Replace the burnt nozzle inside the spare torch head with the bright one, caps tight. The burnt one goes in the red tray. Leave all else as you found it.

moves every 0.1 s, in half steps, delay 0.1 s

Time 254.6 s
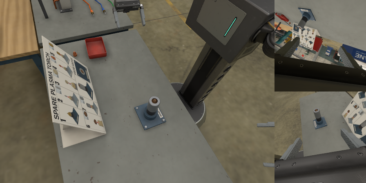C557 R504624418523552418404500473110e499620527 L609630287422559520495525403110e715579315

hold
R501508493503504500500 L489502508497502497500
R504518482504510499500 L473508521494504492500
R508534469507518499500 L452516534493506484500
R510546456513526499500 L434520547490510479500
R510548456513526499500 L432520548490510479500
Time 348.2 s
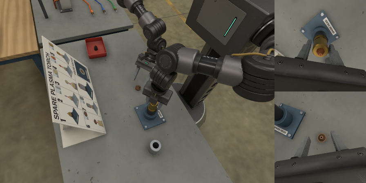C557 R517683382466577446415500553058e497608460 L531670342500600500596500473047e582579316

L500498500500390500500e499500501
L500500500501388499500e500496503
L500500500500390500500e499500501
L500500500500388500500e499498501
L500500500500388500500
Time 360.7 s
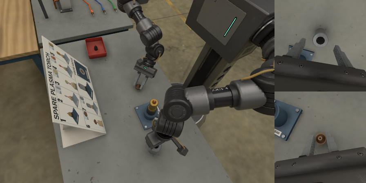C557 R516687380467577446415500553030e497610459 L532673300500600500423500436080e590584307

R513408476500496500500 L501500499499388501500
R520410463501494501500 L500500500500388500500e501512496
R525416455501490501500 L500500500500388500500e501504499
R530422448500490500500 L500500500500390500500e500500500
R535430439499488499500 L501500501500388500500e500498500
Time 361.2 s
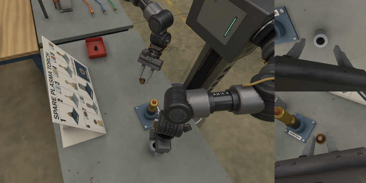C557 R521664371470577444412500548030e501591451 L533674299500600500517500401080e591587306

R540444432500486500500 L500498500500390500500e500498500
R541464428500486500500 L500500500500390500500e500500500
R541480428500486500500 L500500500500388500500e500500500
R533494442499488501500 L500500500500388500500e500500500
R524498459497492500500 L500500500500396500500
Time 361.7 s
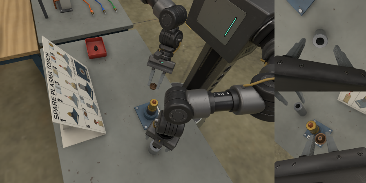C557 R532654353477578441407500536030e509587438 L533673299500600500594500465080e591586306

R513500479 L500498503500436500500
R504500493500498500500 L500498503500476500500
hold
hold
R493500484 L500500500499456499500e499490504
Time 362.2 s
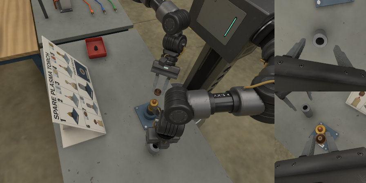C557 R534654349478577440406500534030e511587436 L533673299500600500600500503080e591588305

R486500466 L500500500500410500500e499486504
R484504462 L500500500500394500500
R487508465 L501500499500392500500e500500500
R492514477 L500500500500392500500e499498501
R497520492 L499498501500392500500e497496503
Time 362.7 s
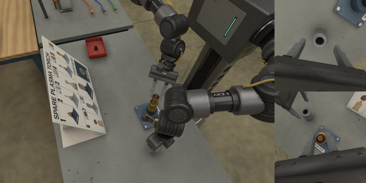C557 R531655340479578441406500534030e513590432 L533673299500600500565500576080e591586306

R500524503 L501500501500392500500e499498501
R500524503 L501498501500392500500e500500500
R501514501 L501500501500392500500e501502499
L500500500500392500500e501502499
L500500500500392500500e500500500
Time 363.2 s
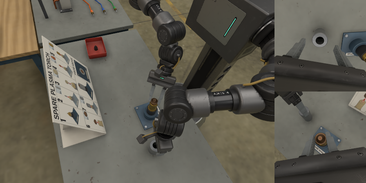C557 R531660340478577440406500534030e513593432 L533673299500600500480500598080e591586306

L500500500500398500500
R500500500 L500500500500436500500
L500500500500478500500
hold
hold
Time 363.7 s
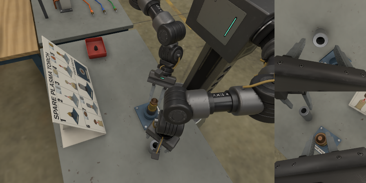C557 R531660340478577440406500534030e513593432 L533673299500600500422500563080e591588305

R500500500500500500518
hold
hold
hold
R500496500 L500502500500500500496
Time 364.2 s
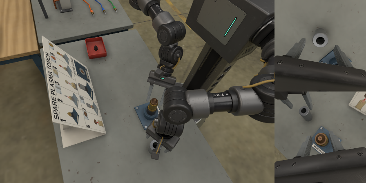C557 R531660340479577440406500534048e513593432 L533673299500600500423500563080e591588305

R500480500 L500516500e500504500
R499462504 L500532500500500500489e497514500
R492458523500504500500 L500548500e494528500
R483464545500508500504 L500556500500500500485e497532497
R475478571500510500500 L499550501
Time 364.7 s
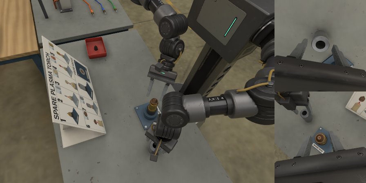C557 R529652345477577441407500536048e511587436 L533683299500600500423500563065e590593306

R469494588500514500506 L499536501
R465500595500514500500 L499520501
R465500595500514500500 L500506500501500501460
R466500591501514499500e475480559 L500500500501500501460
R470502583501514499504e484458555 L501500501500500500460
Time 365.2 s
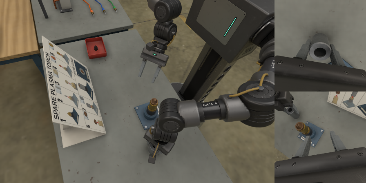C557 R520651369470577444412500548054e502584452 L532688299500600500423500563050e589596306

R476502566500510500500e492464542 L501500501500500500490
R483500551501508501500 L500500500500500500490
R492500525 L500500500500500500490
hold
R500502500501500499500
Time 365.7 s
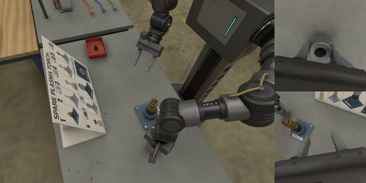C557 R516651380466577446415500553058e500578460 L532688299500600500423500563050e589596306

hold
hold
hold
L500480500
L500458500
L500434506
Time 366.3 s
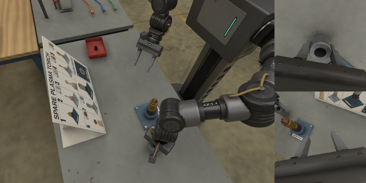C557 R516651380467578446415500553058e500579460 L532687299500600500423500563050e589595306

L501418513500504500500
L500410523500508500500
L499408535500510500500e507428513
L499412544500514500500e501422521
L500416551499516499500e501424527
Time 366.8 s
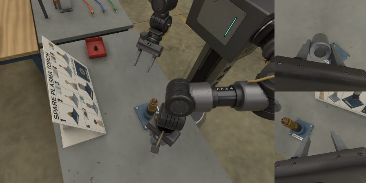C557 R516651380467578446415500553058e500579460 L532664305499600500427499568050e592577307

L500424559501518499500e499430530
L499432569501522499500e499442530
L499452581500526500500e493460527
L499472589500528500500e487474527
L497488591500528500500e483484525
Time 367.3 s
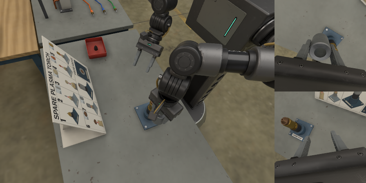C557 R516651380467578446415500553058e500579460 L532647323500600500442500582050e591564315

L497500585501526499500e477494525
L499504566501522499500e482496521
L499502547500516500500
L500500525
hold
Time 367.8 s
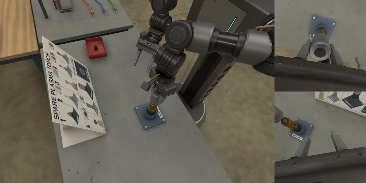C557 R516651380467578446415500553058e500579460 L531647341500600499459501591050e587562320

hold
hold
hold
L500522500
L499544499
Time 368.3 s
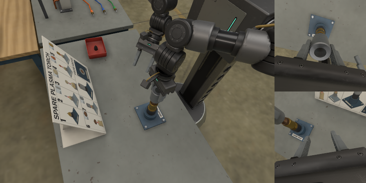C557 R516651380467578446415500553058e500579460 L531647342500600500459500591050e586563319

L499558499
L499562499
L500556500501500501500
L501544499
L503532500e494518497
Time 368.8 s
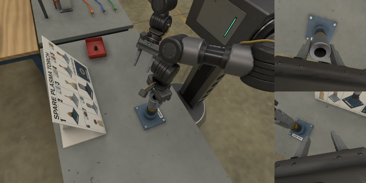C557 R515651380467578446415500553058e500579460 L531663341500600500459500591050e583574317

L501524501e494508503
L500514503e496506501
hold
hold
R500500500
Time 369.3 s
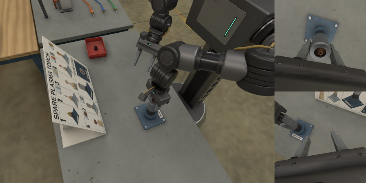C557 R516651380467577446415500553058e500579460 L531667342500600500459500591050e583575317

L500500500500508500500
L500500500500546500500
L500500500500586500500
L500500500500606500500e499478513
L500500500500608500500
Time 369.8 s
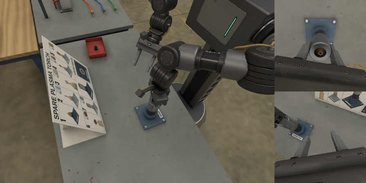C557 R516651380467578446415500553058e500579460 L531667342500600500501500600050e583572318

L500500500500608500500
L500500500500610500500e496480516
L500500500500608500500e497490508
L500500500500610500500
L500500500500610500500e499496504
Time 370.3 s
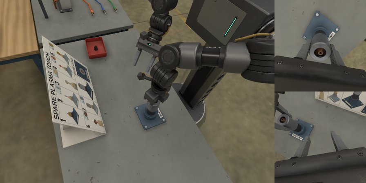C557 R516651380467577446415500553058e500579460 L531667342500600500586500551050e582568321

L500500500500608500500e497500503
L499500501500608500500e499504499
L500500500500608500500
L500500500500608500500e500502500
L500500500500608500500
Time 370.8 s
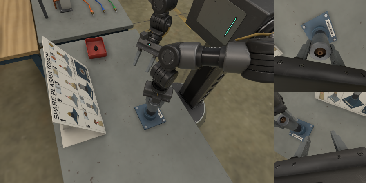C557 R516651380467578446415500553058e500579460 L531667342500600500589500453050e582568321

L500500500500608500500e499500501
L500500500500610500500e499504499
L500500500500610500500
L500500500500610500500e500502500
L500500500500608500500
